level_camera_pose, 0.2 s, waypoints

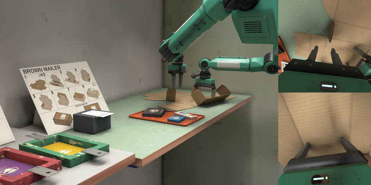R 389 404 2110, 0 100 0, -69 0 72, 108. L 218 316 2039, 1 100 -4, 71 2 70, 46. Base. Camera 418, 0 17 99, 100 0 0
R597601777500600500431500572108 L555579760501600496571502570046 B500500500

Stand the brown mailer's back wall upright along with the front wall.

R598606777501600500428501570108 L542579772499600499571502570046
